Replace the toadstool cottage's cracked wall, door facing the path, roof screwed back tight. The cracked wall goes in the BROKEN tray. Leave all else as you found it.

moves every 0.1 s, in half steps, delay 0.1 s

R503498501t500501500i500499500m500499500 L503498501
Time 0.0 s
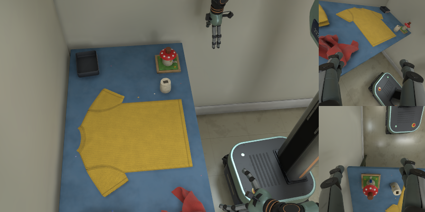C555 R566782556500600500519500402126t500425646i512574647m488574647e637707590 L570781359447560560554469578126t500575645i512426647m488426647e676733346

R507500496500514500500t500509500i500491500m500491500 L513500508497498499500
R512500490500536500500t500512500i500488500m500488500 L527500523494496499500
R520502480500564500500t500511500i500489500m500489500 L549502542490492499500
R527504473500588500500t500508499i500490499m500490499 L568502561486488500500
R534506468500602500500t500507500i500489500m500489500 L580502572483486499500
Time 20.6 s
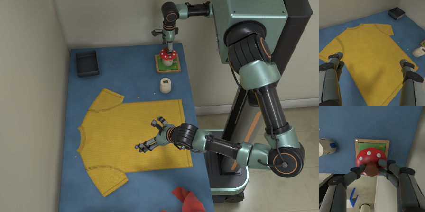C555 R513802551500600500490500599030t500476646i512523646m488523647e591744566 L493783416445571545553488584126t500575645i512426647m488426647e597721362

R501498502500616500500t500502500i500499500m500499500
R500500500500594500500t500511500i500491500m500490500
R500502500500568500500t500511500i500489500m500488500
R500502500500536500500t500501499i500499500m500499500
R501500502500514500500t500503497i500501499m500500498
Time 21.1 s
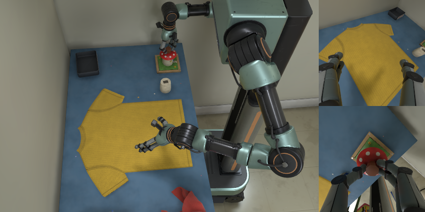C555 R513802551500600500570500571019t500481647i512517647m488517647e591744566 L493783416445571545553488584126t500575645i512426647m488426647e597721362

Rt500509495i500498498m500496497
Rt500513495i500493497m500492497
hold
Rt500512495i500491497m500491497
R503498501500466500500m500491497
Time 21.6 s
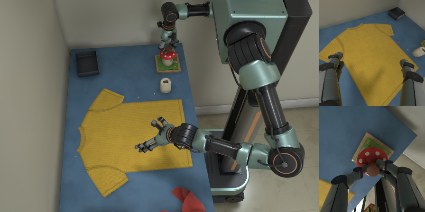C555 R513803551500600500575500566017t500483644i512517645m488517646e591744566 L493783416445571545553488584126t500575645i512426647m488426647e597721362

R501498502500420500500t500512496
R501498502500388500500
R501498502498382501500
R501498502498380501500
R501498502500376500500
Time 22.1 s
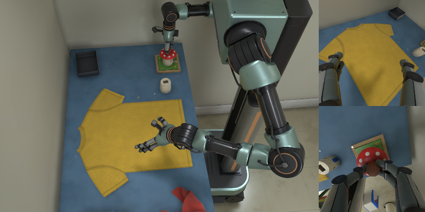C555 R513803551500600500507500600016t500483645i512517645m488517646e591744566 L493783416445571545553488584126t500575645i512426647m488426647e597721362

R499498503500378500500
R498498501500380500500
R498498501498378501500
R498500501498378501500
R498500501500378500500
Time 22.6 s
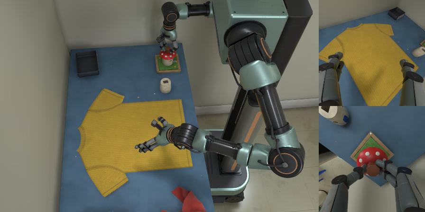C555 R513802551500600500416500554016t500483645i512516645m488517646e591744566 L494783416445571545553488584126t500575645i512426647m488426647e597721362

R498498501500380500500
R498498501500378500500
R498498501500380500500
R500498500500376500500
R500500500498378501500
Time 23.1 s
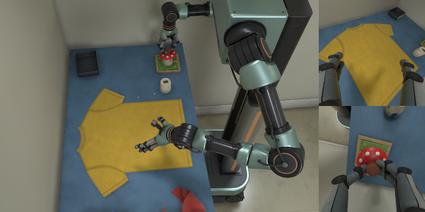C555 R513802551500600500412501453016t500483645i512516645m488517646e591744566 L494783417445571545553488584126t500575645i512426647m488426647e597721362

R500500500498378501500
R500498500500378500500
R500498500500380500500
R499498498500378500500
R502498499500378500500
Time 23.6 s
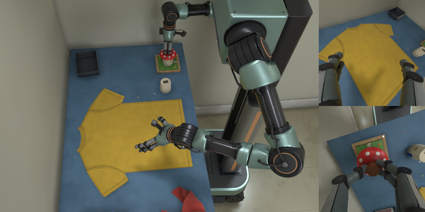C555 R513802552500600500498500400016t500483645i512516645m488517646e591743566 L493783417445571545553488584126t500575645i512426647m488426647e597721362

R502498499500376500500
R502498499500376500500
R500498500500378500500
R503498501500380500500
R503498501500382500500t500510496
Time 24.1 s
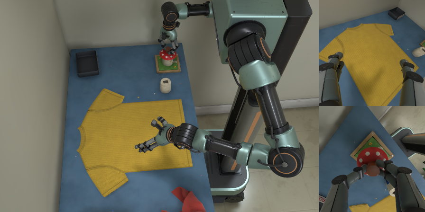C555 R513802551500600500587500451016t500483645i512516645m488517646e591744566 L493783417445571545553488584126t500575645i512426647m488426647e597721362

R503496501501412502500t500505498i500497499m500496499
R503496501501458502500t500499500i500501500m500501500
Rt500498500i500502500m500502500
R500496500500498500500t500497500i500503500m500503500
Rt500497500i500504500m500504500
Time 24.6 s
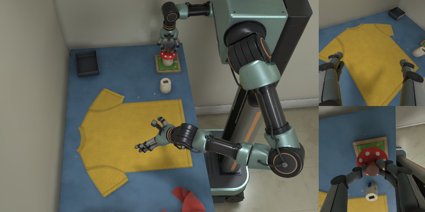C555 R513802551500600500600500499021t500480645i512518646m488518646e591743566 L493783416445571545553488584126t500575645i512426647m488426647e597721362

Ri500502500m500503500
R501500502500502500500m500501500
R501500502500536500500t500498500i500501500m500501500
R501500502500582500500i500501501
R500498500500612500500i500502501
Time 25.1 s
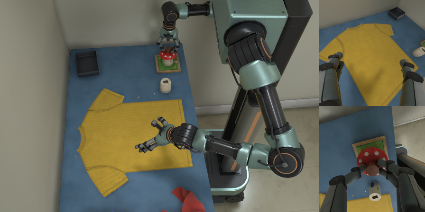C555 R513802551500600500599500483027t500477645i512521646m488521646e591744566 L493783416445571545553488584126t500575645i512426647m488426647e597721362

R502498499500622500500t500499500m500501501
R502498499500626500500
R503500501500626500500
R501500502500624500500
R501500502500624500500
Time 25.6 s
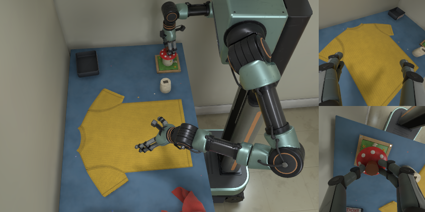C555 R513802551500600500532500405029t500476645i512522647m488523647e591744566 L493783416445571545553488584126t500575645i512426647m488426647e597721362

R500498500500624500500
R500498500500624500500
R500498500500626500500
R501500502500626500500
R501500502500626500500
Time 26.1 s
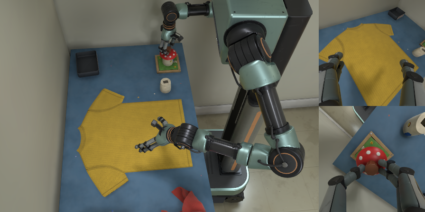C555 R513802551500600500431500428029t500476645i512522647m488523647e591744566 L493783416445571545553488584126t500575645i512426647m488426647e597721362

R501500502500624500500t500502500i500498500m500497500
R500500500500602500500t500510500i500490500m500489500
R500500500500568500500t500502499i500498499m500497499
R500500500500536500500t500506498i500496499m500496498
Rt500509496i500496498m500495497
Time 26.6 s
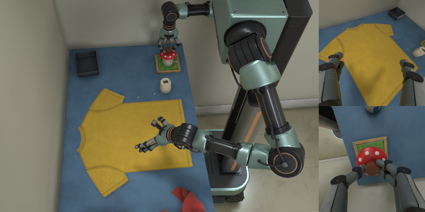C555 R513802551500600500400500504021t500479646i512518646m488517647e591744566 L494783417445571545553488584126t500575645i512426647m488426647e597721362

Rt500512495i500493497m500493497
Ri500493497
Rt500512496i500490497m500492498
R500498500500466500500
R502498499500420500500
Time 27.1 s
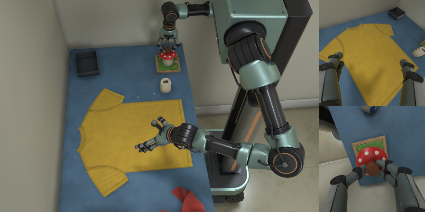C555 R513802551500600500400500505017t500482644i512517645m488515645e591744566 L493783416445571545553488584126t500575645i512426647m488426647e597721362

R500498500500390500500
R500498500500380500500
R500498500500380500500
R502498499500378500500
R502498499500380500500
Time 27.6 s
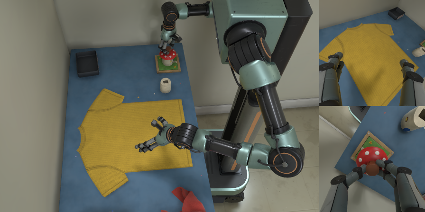C555 R513802551500600500439500421017t500482645i512517646m488514645e591744566 L493783417445571545553488584126t500575645i512426647m488426647e597721362

R500498500500378500500
R501498502500380500500
R501498502500378500500
R503496501500380500500
R503496501500378500500
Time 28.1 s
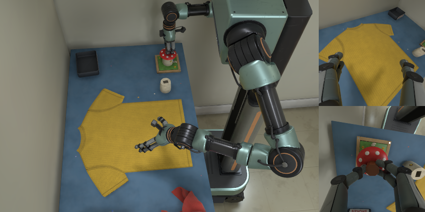C555 R513802551500600500540500408016t500482645i512517646m488514646e591743566 L493783416445571545553488584126t500575645i512426647m488426647e597721362

R503498501500380500500
R501498502500378500500
R501498502501386502500
R501498502501426502500
R501500502500470500500
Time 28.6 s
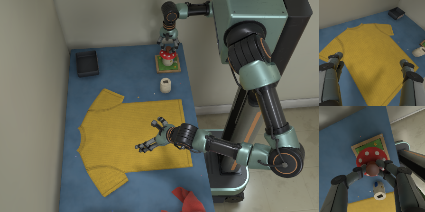C555 R513802551500600500599500485016t500482645i512517646m488515646e591743567 L493783416445571545553488584126t500575645i512426647m488426647e597721362

Rt500509497i500492498m500494498
Rt500506498i500494498m500496498
R501496502t500508497i500493497m500495498
R501486502t500510497i500491497m500493498
R501474502t500507497i500493497m500495498
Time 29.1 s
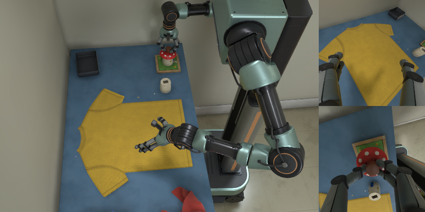C555 R513802551500600500600500491017t500482645i512517646m488515645e591743567 L493783416445571545553488584126t500575645i512426647m488426647e597721362

R500470500
R502474499
R502484499t500509497i500492498m500494498
Rt500510496i500491497m500493497
Rt500511496m500492497
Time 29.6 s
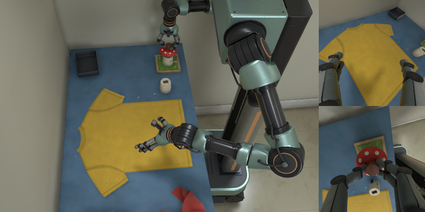C555 R513796551500600500600500491017t500482645i512517646m488515645e590742570 L493783417445571545553488584126t500575645i512426647m488426647e597721362

Rt500512496i500490496
hold
hold
R483498496500520500500
R463498491500542500500
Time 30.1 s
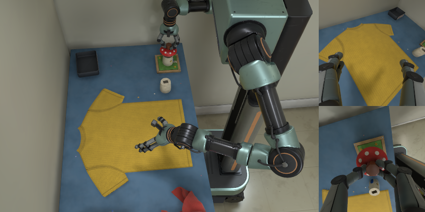C555 R513796551500600500600500490016t500483645i512517646m488515645e590742570 L493783417445571545553488584126t500575645i512426647m488426647e597721362

R441498486500564500500
R426498481500580500500
R418498480502590499500
R419500481502590499500
R424506483501592502500
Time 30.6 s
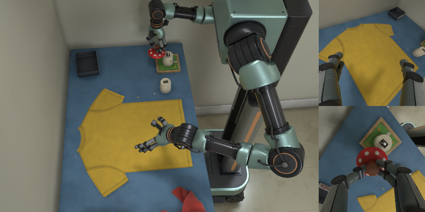C555 R496796547501600500574499433016t500483645i512517646m488515645e576751557 L493783416445571544553488584126t500575645i512426647m488426647e597721362

R432514484501592502500
R448526486501592502500
R457536490500594500500
R472552494500592500500
R482562498501590502500
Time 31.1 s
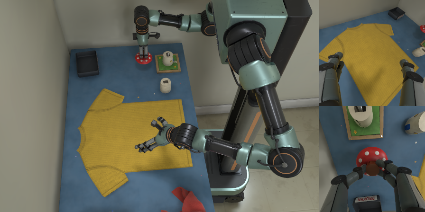C555 R481803543501600500502500400016t500483645i512517646m488515645e560753546 L493783416445571545553488584126t500575645i512426647m488426647e597721362

R493570500501588502500
R499568498499580503500
R503552501499560503500
R503534501500540500500
R504514502500520500500
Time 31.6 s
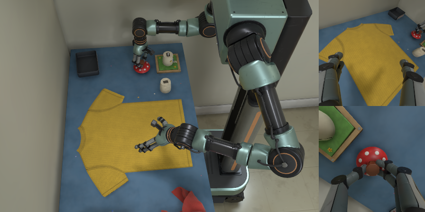C555 R479819543500600500440500420016t500483645i512517646m488515645e558754544 L493783416445571545553488584126t500575645i512426647m488426647e597721362

hold
R503498501
hold
hold
R501502502
R501508502
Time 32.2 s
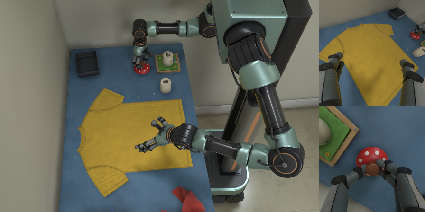C555 R479820543500600500436500423016t500483645i512517646m488515645e558754544 L493783416445571545553488584126t500575645i512426647m488426647e597721362

R501510502
R503510501t500508497i500492497m500494498
R503498501t500503499i500498500m500498500
Rt500499500i500501501m500501501
Rt500498500i500502500m500502500
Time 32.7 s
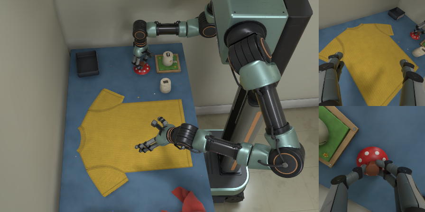C555 R479821543500600500436500423017t500482645i512517645m488515645e558753544 L494783416445571545553488584126t500575645i512426647m488426647e597721362

Rt500497500i500504500m500504500
Rt500497500i500505500m500505500
Rt500493500i500509500m500510500
Rm500508500
Ri500505501m500506501
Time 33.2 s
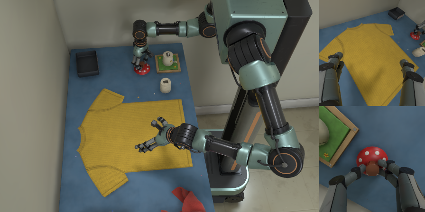C555 R479821543500600500436500423028t500477645i512522646m488520646e558754544 L493783416445571545553488584126t500575645i512426647m488426647e597721362

R501494502t500498500m500503501
R501470502501504502500
R503442501501514504500t500495500i500504500m500505500
R503422501502546513500t500487500i500512500m500513500
R506416501501580523500t500482500i500517500m500518500
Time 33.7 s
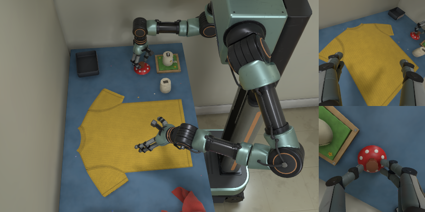C555 R479816543499600500433500425039t500472645i512528647m488527647e559754544 L493783416445571545553488584126t500575645i512426647m488426647e597721362

R513426501498600530500
R522436500493606533500
R535452503487604535500
R550470508482602535500
R564488511476600537500
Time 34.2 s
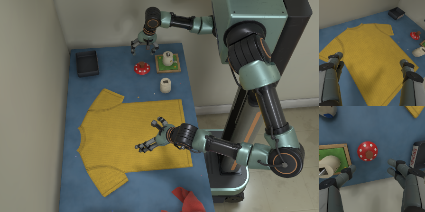C555 R483798543476597506403476498073t500454645i512544647m488544647e575753543 L493783416445571545553488584126t500575645i512426647m488426647e597721362

R574498511470598539500
R580502512466596539500
R583504513462594541500
R580506512458590542500
R579508511455586541500
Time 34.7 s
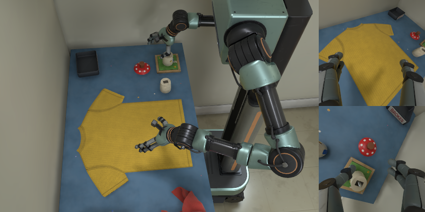C555 R500797546453587512448461577074t500454645i512545647m488545647e607741543 L494783416445571545553488584126t500575645i512426647m488426647e597721362

R571510511454578539500
R561512510456568538500
R543524510463552531500
R522538512472538523500
R498554511483522514500
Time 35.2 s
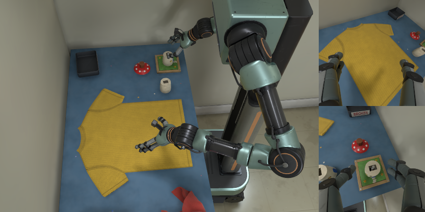C555 R517800549436575517516491598074t500454645i512545647m488545647e627724542 L494783416445571545553488584126t500575645i512426647m488426647e597721362

R482564509t500502500i500499500m500498500
R476562506t500506500i500495500m500495500
R478552507
R486530504t500505500i500495500m500495500
R495512503t500505500i500495500m500495500
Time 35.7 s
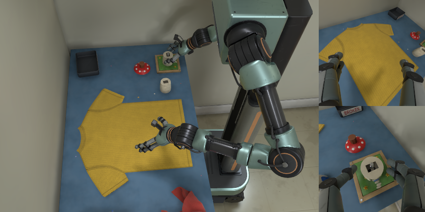C555 R514814551433572518526500597066t500458645i512542647m488541647e620730543 L494783416445571545553488584126t500575645i512426647m488426647e597721362

Rt500505500i500495500m500495500
Rt500505500i500495500m500495500
Rt500505500i500495500m500495500
Rt500505500i500495500m500495500
Rt500505500i500495500m500495500
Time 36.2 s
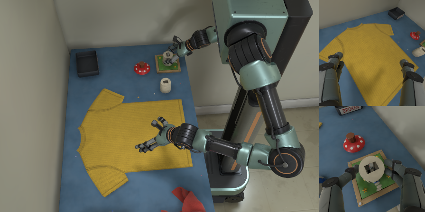C555 R513816551433572518526500597053t500465645i512535647m488535647e619731544 L494783416445571545553488584126t500575645i512426647m488426647e597721362

Rt500499500i500494500m500499500
Ri500494500m500501500
Ri500494500
Rt500503500i500499500m500498500
Rt500507499i500496498m500495499
Rt500511498i500493498m500491499
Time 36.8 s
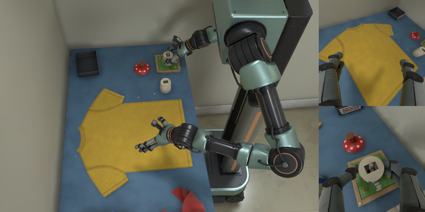C555 R513816551433572518526500597048t500466646i512529647m488533647e619731544 L494783416445571545553488584126t500575645i512426647m488426647e597721362

Rt500512497i500491497m500491498
Ri500491498
R500478500i500490498m500491499
R500450500t500511498i500491498
R501422502
R501404502
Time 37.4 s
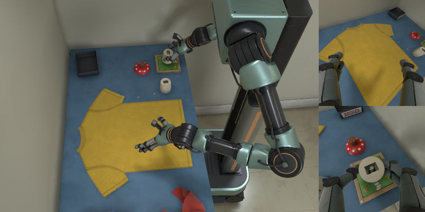C555 R513810551433572518526500597046t500467645i512528646m488532647e621730544 L494783416445571545553488584126t500575645i512426647m488426647e597721362

R496406501
R486424500
R467452500500498500500
R445478500500496500500
R415498498500494500500
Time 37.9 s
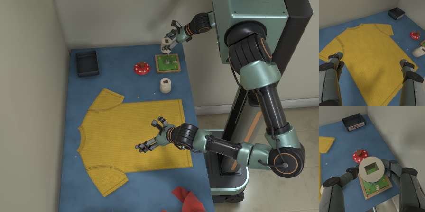C555 R509791551433572517525500597046t500467645i512528646m488532647e625725548 L494783416445571545553488584126t500575645i512426647m488426647e597721362

R388510497500494500500
R372512495498494501500
R368512495498494501500
R368512495500492500500
R372514498500492500500
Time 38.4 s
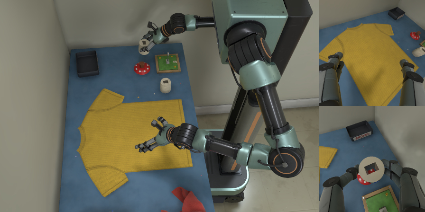C555 R479794550432572513519500598046t500467645i512528646m488532647e601744548 L493783416445571544553488584126t500575645i512426647m488426647e597721362

R372512498500492500500
R374512496500494500500
R372512495500494500500
R372512495500492500500
R371510496498492501500
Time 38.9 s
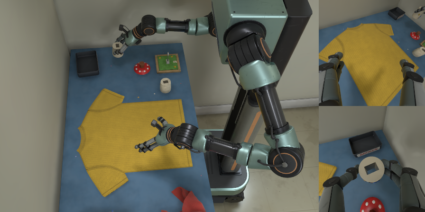C555 R446798548432572509513500599046t500467645i512528646m488532647e569753545 L493783416445571544553488584126t500575645i512426647m488426647e597721362

R375510495498494501500
R378510496501494502500
R382510495501494502500
R411508498500494500500
R440504499
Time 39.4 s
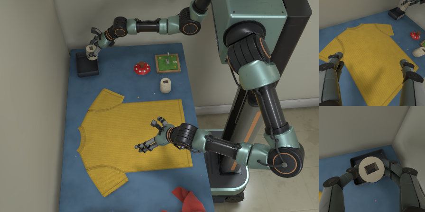C555 R414801546431572505507500600046t500467645i512528646m488532647e536749543 L493783416445571544552488584126t500575645i512426647m488426647e597721362

R469500501
R491498501
hold
hold
hold
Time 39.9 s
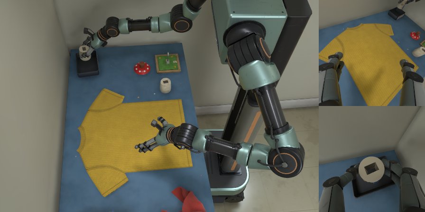C555 R408802546431572504506500600046t500467645i512528646m488532647e526745542 L493783416445571545553488584126t500575645i512426647m488426647e597721362

R500518500
R499540498
R499556498499498498500
R499558498
R500550500501500497500
